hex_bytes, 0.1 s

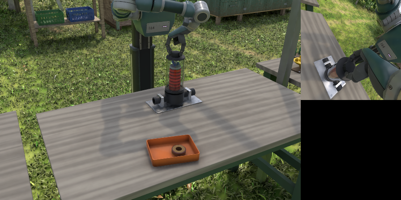R 116 471 1354, 0 100 -1, -85 0 53, 34, tips 15 22 124, 25 71 125, 7 72 125, -10 43 56, -22 41 51. Base. Camera 738, 0 47 88, 100 1 0

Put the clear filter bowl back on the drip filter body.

800800800813807ADFCCF800800800800800800800800800800800800800800800800800800
